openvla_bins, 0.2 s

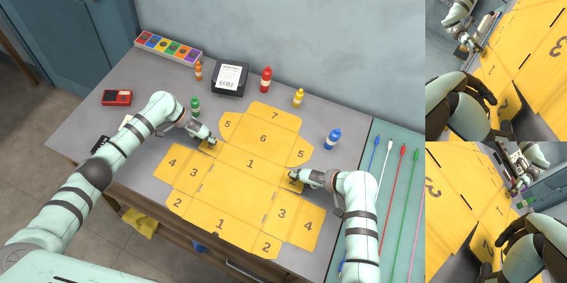R 267 125 952, -9 28 96, -87 -48 6, 16, tips 15 18 93, 14 56 92, 5 37 62. L -20 4 1029, 27 44 86, -87 -27 41, 16, tips 16 -18 93, 15 -56 91, 5 -37 62. Base. Camera 903, -1 -51 -86

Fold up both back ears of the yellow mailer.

122 120 118 128 128 128 3 128 130 127 128 128 128 128 128 128 133 124 115 128 128 128 3 128 127 127 128 128 128 128 128 128 128 128 128
